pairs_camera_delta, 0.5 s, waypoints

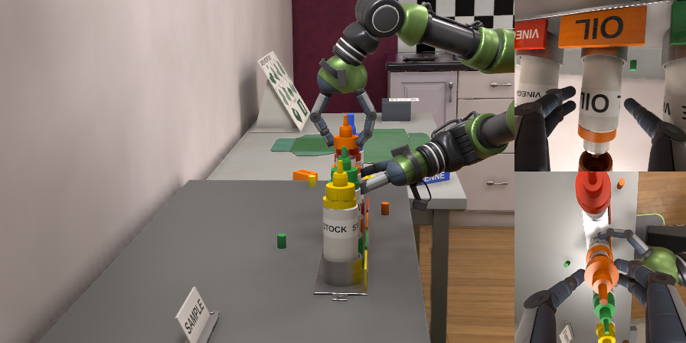R 164 -63 1445, 7 97 23, 99 -4 -15, 38, tips 0 -27 145, 12 27 146, -12 28 146. L 176 30 1465, -84 30 45, -40 23 -89, 69, tips 0 44 146, 12 -43 147, -12 -43 147. Base. Camera 483, -3 -97 -23

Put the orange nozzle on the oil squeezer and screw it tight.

R: position x=+1 y=+28 z=+9 rotation rx=+0.0 ry=+0.0 rz=+0.1 grip=-15 thumb thumb_x=+0 thumb_y=+12 thumb_z=-3 index index_x=+0 index_y=-11 index_z=-3 middle middle_x=+0 middle_y=-11 middle_z=-3 | L: position x=+0 y=+0 z=+0 grip=+1 thumb thumb_x=+0 thumb_y=+0 thumb_z=+0 index index_x=+0 index_y=+0 index_z=+0 middle middle_x=+0 middle_y=-1 middle_z=+0 | base forward=+0 left=+0 turn_left=+0.0
